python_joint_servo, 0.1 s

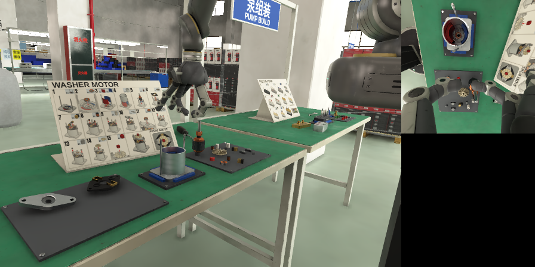R joints -10 40 -28 111 20 42 -30, 560 -114 165, 2 0 -100, 95 -32 2, 17, tips 0 -24 157, 30 122 159, 0 16 158, -30 121 159. Torso joints 880. Base. Camera 184 688 328, 37 -90 -24, -92 -39 5
arm.servo_j([-0.174, 0.692, -0.491, 1.931, 0.350, 0.736, -0.524])
arm.gripper.move(0.017)
arm.move_thumb(0.000, -0.024, 0.157)
arm.move_index(0.030, 0.122, 0.159)
arm.move_middle(0.000, 0.016, 0.158)
arm.move_ring(-0.030, 0.121, 0.159)
torso.move(0.880)
base.move(0.000, 0.000, 0.000)

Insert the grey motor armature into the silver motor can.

arm.servo_j([-0.167, 0.703, -0.510, 1.924, 0.365, 0.737, -0.556])
arm.gripper.move(0.023)
arm.move_thumb(0.000, -0.024, 0.158)
arm.move_index(0.030, 0.125, 0.157)
arm.move_middle(0.000, 0.022, 0.160)
arm.move_ring(-0.030, 0.125, 0.157)
torso.move(0.881)
